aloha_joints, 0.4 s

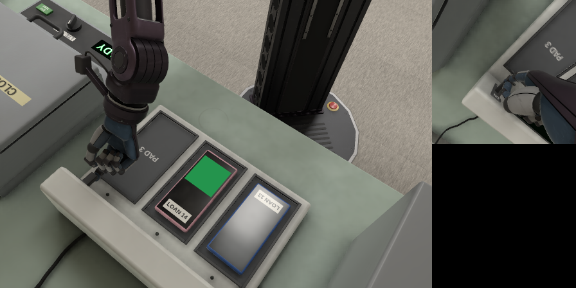R joints 85 75 -123 75 -124 34 75, 476 -601 111, 68 -67 -30, -21 21 -95, 0, tips 28 66 79, 25 95 101, 5 34 54, -9 31 49, -18 31 46. Torso joints 722. Camera 765 -455 644, -51 10 -85, 14 99 4
[1.490, 1.302, -2.141, 1.302, -2.167, 0.595, 1.306, 0.00, 0.028, 0.066, 0.079, 0.025, 0.095, 0.101, 0.005, 0.034, 0.054, -0.009, 0.031, 0.049, -0.018, 0.031, 0.046, 0.722]

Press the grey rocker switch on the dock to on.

[1.509, 1.318, -2.132, 1.323, -2.172, 0.619, 1.294, 0.00, 0.028, 0.066, 0.080, 0.024, 0.090, 0.103, 0.005, 0.033, 0.054, -0.009, 0.031, 0.049, -0.018, 0.031, 0.046, 0.722]
